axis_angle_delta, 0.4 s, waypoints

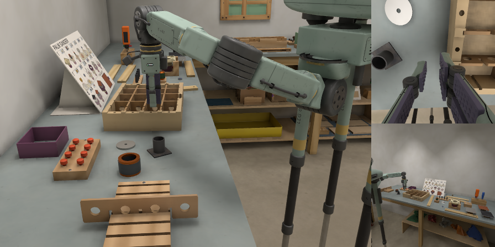R 578 -338 123, 0 -1 -100, -54 -84 1, 19. Base. Camera 1038 568 455, -50 -78 -38, -84 54 -1

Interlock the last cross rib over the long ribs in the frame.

position: 7.0 13.0 0.0; rotation: 0.36 0.11 0.93 1.1
base: 0.0 0.0 0.0
